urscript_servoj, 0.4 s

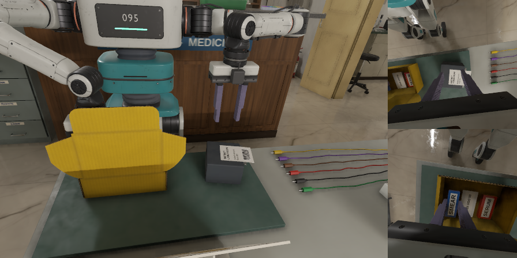R joints 99 21 -118 102 -86 65 -106, 419 -80 867, 0 -1 -100, -7 100 -1, 33. L joints 104 72 -99 129 -84 91 -120, 345 292 989, 0 0 -100, -7 100 0, 54. Torso joints 393. Base. Camera 957 102 1329, -84 12 -53, 11 99 5
servoj([1.7325, 0.3743, -2.0626, 1.7855, -1.5064, 1.1263, -1.8559]) # right
rq_move(189) # right
servoj([1.8156, 1.2619, -1.7269, 2.2482, -1.4671, 1.5834, -2.0874]) # left
rq_move(147) # left
set_torso([0.393])
set_base([0.000, 0.000, 0.0000])

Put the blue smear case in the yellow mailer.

servoj([1.6751, 0.3640, -2.0900, 1.7436, -1.5566, 1.0846, -1.8633]) # right
rq_move(209) # right
